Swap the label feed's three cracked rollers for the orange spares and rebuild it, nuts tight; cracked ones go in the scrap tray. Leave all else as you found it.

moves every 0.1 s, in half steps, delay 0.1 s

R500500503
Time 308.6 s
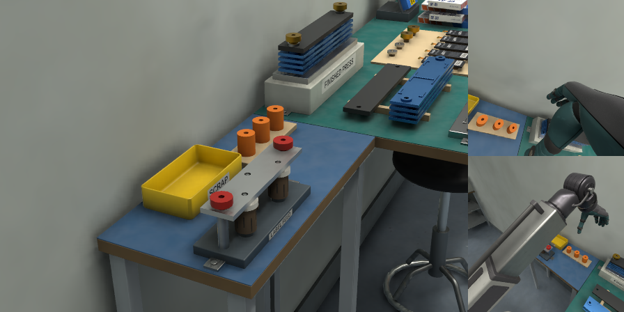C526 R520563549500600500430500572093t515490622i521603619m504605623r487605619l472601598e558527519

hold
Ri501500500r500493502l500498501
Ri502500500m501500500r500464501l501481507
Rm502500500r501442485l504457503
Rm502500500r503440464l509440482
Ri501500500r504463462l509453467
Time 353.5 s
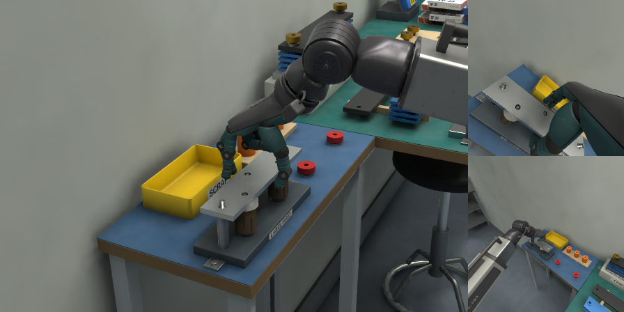C526 R502619477500600500413500549067t515506622i524589623m506589623r492532578l481532571e552575462

Rt500501500i500499500m500498500
Rt500505500i500496500m500494500
Rt500508500i500493500m500491500
Rt500510500i500490500m500489500
Rt500508500i500495500m500495500
Rt500495500i500495500m500496500
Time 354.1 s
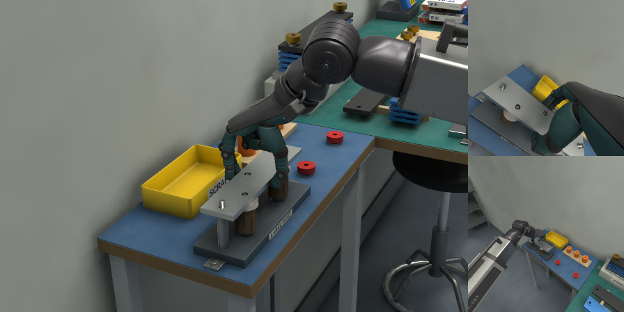C526 R502619477500600500413500549051t515514622i524580623m506579623r492532578l481532571e552575462

Rt500504500i500496500m500495499r500500499l501500500
Rt501519496i499489499m500488497r500499496l501500497
Rt503534491i498483498m499482495l502499496
Rt503533490i498483497m499481494r500499496
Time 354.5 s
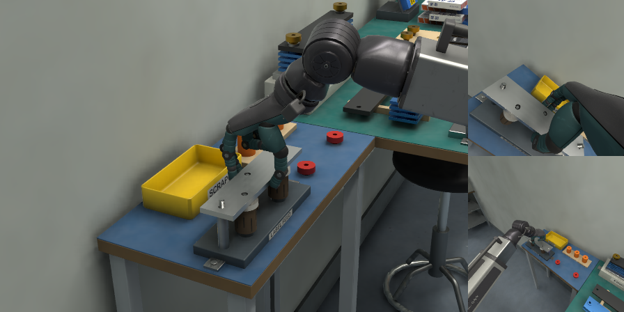C526 R502619477500600500413500549047t515515622i524577623m507577623r492531576l482532569e552575462

R500498503t503536488i498479496m499477493r500499496l502500496
R500490503t503534489r500499496l502499496
R501482501t503533490i499482497m500480494r500499496l501499496
R501474501t502528492i499486498m500484495r500499496l501499496
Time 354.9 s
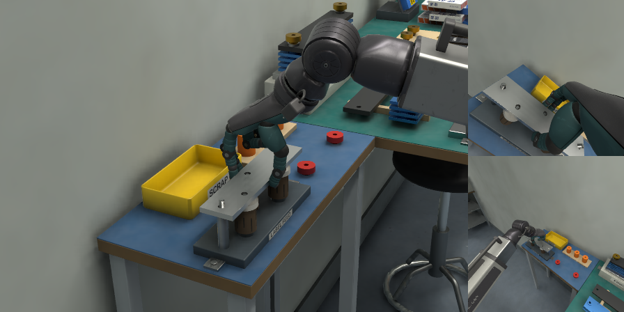C526 R502617478500600500413500549046t515514622i523575623m506575623r492530572l484531563e552573462

R500472503t501521495i500490499m500488497r500499496
R500472503t501515497i500493499m499491498r500499496l500500497
R500476503t500511498i500495500m499493499r500499496
R499482501t500507499i499496500m499494499r500499496
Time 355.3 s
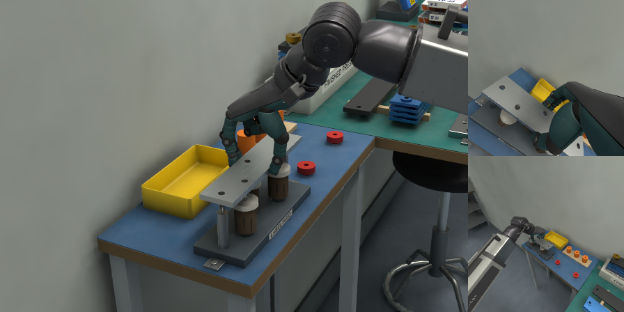C526 R502612478500600500413500549047t515514622i524576623m506576623r492528568l483530559e551569462

R501488501t500506499r499500497l500501499
R501494501l501501501
Rt500508498m500494498r500501499
Rt500509498r500501499
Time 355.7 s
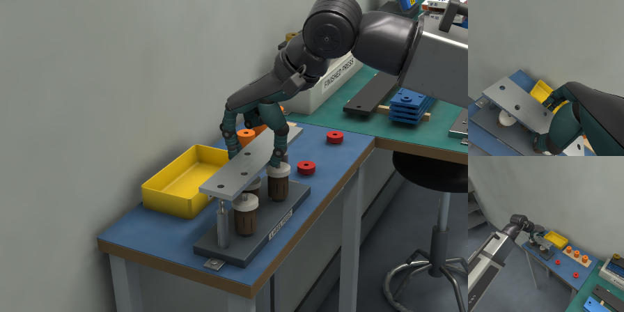C526 R502610477500600500413500549048t515513622i523576623m506576624r492528566l483531558e551567462

Rm500493498r500501498
R504498507t500511498i500494499m500492498l500501500
R513498523t500513498i500493499m500491498r500500497
R524498542t500514497m500490498
